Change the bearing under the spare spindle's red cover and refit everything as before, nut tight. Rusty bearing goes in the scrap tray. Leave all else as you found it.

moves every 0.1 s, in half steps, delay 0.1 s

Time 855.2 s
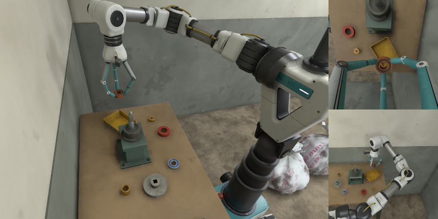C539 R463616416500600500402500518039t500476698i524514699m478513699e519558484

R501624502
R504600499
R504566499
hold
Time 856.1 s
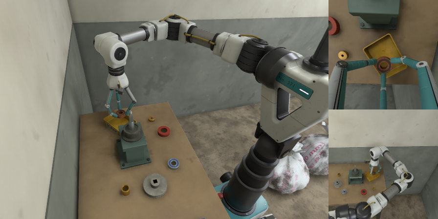C539 R463642418500600500402500518039t500476698i524514699m478513699e520567486

R505512497
R505528497t500535487i452472475
R507546498
R504552499
R504548499
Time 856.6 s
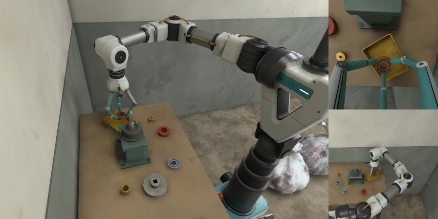C539 R463646417500600500402500518039t500476698i524514699m478513699e520568486

R504540499
R502528499
R502520499
R502510499
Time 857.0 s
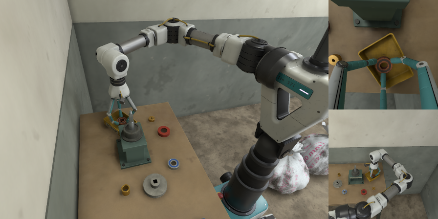C539 R464654417500600500402500518039t500476698i524514699m478513699e520570486

hold
hold
R502498499500496500500t500527491i463478483m535480485
R502498499500492500500t500509498i487492497m513493497
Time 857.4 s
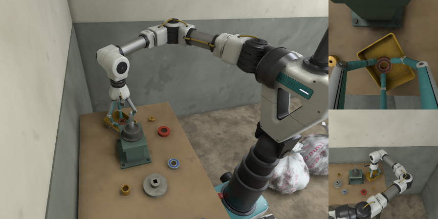C539 R463655417500600500402500518039t500476698i524514699m478513699e520571486

R502498499500496500500t500499500i501500500m499500500
R502498499500502500500t500499500i501500500m499500500
Rt500499500i501501500m499501500
Rt500499500i501501500m499501500
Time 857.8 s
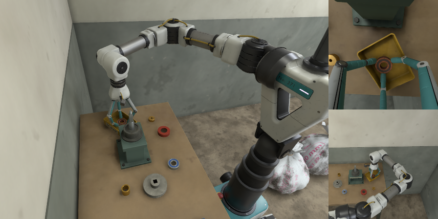C539 R463655417500600500401500516043t500473698i526515699m476514699e520571486

R502494499t500498500i502501500m498501500
R502488499
R502474499i501500500m498501500e500488500
R502454499t500498500
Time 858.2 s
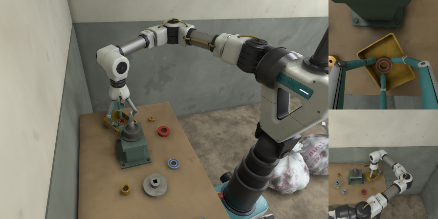C539 R463655417500600500402500517048t500471698i527516699m474515700e520571486

R502422499t500498501
R504394499t500498501
R504372499m499500500
R507366498t500496500i502501500m497502500
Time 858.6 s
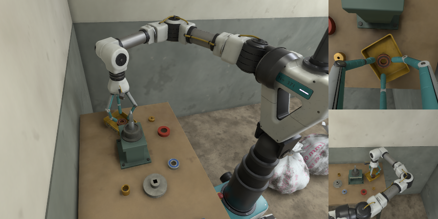C539 R463645417500600500402500517050t500469699i528516699m473516700e520567486

R520382493t500495500i504502500m496502500
R543406487
R579440476
R608468469e519490522
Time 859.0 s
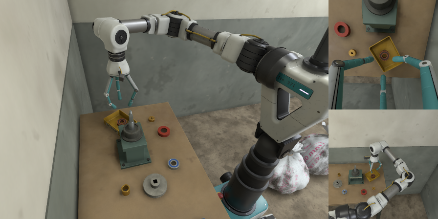C539 R466626416500600500402500517058t500464699i531518699m469518699e521562486

R628488462
R636494457
R636498449
R630498439
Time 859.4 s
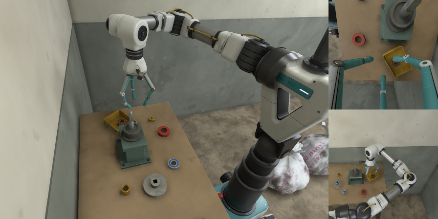C539 R484622411499600500402499517059t500464699i531518699m469518699e524561490

R620498422
R610498407e461482452
R591498390
R578500380
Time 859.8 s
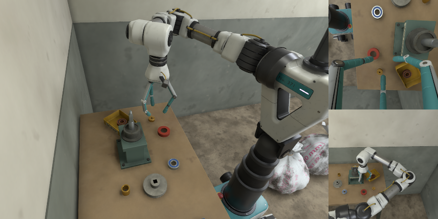C539 R504622400499600500402499517059t500464699i531518699m469518699e520560485

R565506372
R555518372
R549538377e446496384
R544562390
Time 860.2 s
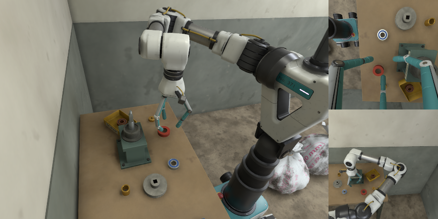C539 R515623380499600501402499517059t500464699i531518699m469518699e509556467

R535590416
R523608444
R514602471
R507580489
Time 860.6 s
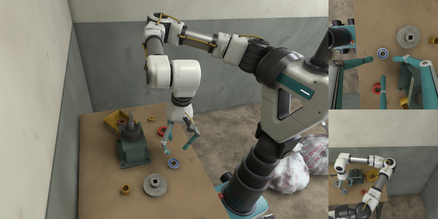C539 R521636364500600501402500517059t500464699i531518699m469518699e502559450

R505546497
hold
R502506499
hold
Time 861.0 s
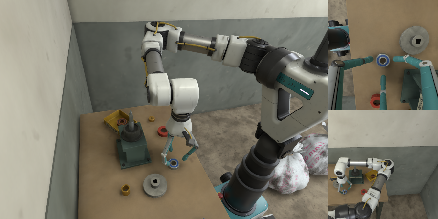C539 R522646363500600500402500517059t500464699i531518699m469518699e501565448

hold
hold
R504518499
R504540499e499516502
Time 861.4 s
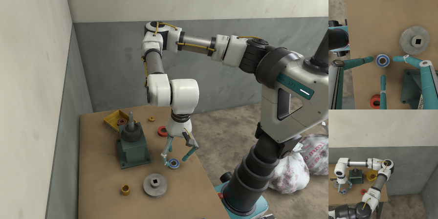C539 R522647363500600500402500517059t500464699i531518699m469518699e501565448

R506554502
R504550501t500502500i498499500m502499500
R504534501t500508500i493496500m507496500
Rt500512500i490494500m510495500
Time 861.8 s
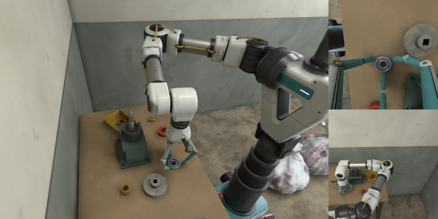C539 R522655363500600500402500517057t500465699i530517699m470517700e501568447

R502506499t500505499i494496499m507496499
Rt500499500i500501500m501500500
Rt500508498i490495497m510494497
Rt500518496i480488494m521488493
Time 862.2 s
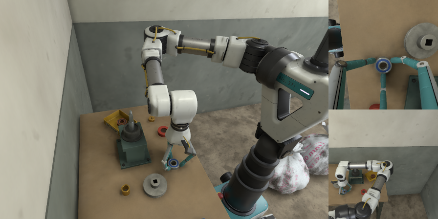C539 R522656363500600500402500517044t500471699i525514699m476514699e501569447

Rt500523493i472484490m528483489
hold
R502488499
R502470499m528483489
R502438499
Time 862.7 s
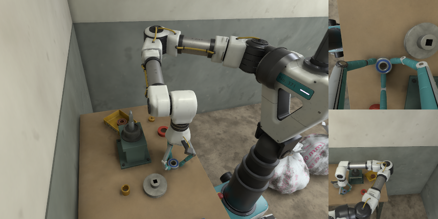C539 R522656363500600500402500517040t500474698i523514699m477514699e501569447

R502402499
R500372500e509440515
R498356501e511432513
R491350502e512432516
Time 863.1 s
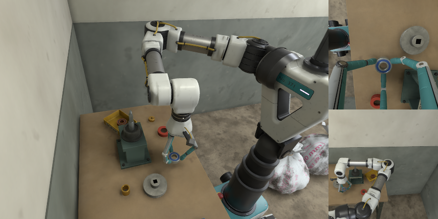C539 R522644363500600500402500517040t500474698i523514699m477514699e501563449

R486350505e514436516
R475352510e517442521
R463356515e519446524
R445366520e519452528
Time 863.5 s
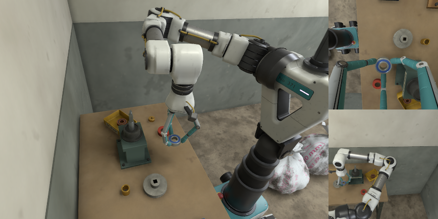C539 R519620364500600500402500517040t500474698i523514699m477514699e504552451

R426380528
R404404534
R386432540
R374462545
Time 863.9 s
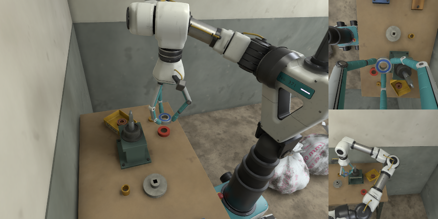C539 R508599368500600500402500517040t500474698i523514699m477514699e506545455

R369486548
R387510542
R419528530
R456532517
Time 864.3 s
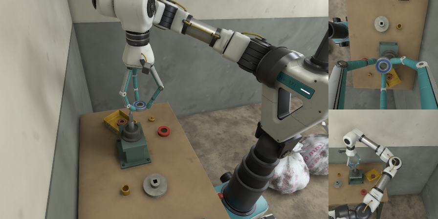C539 R487596376501600500402501518040t500474698i523514699m477514699e507546459

R482522506
hold
hold
hold
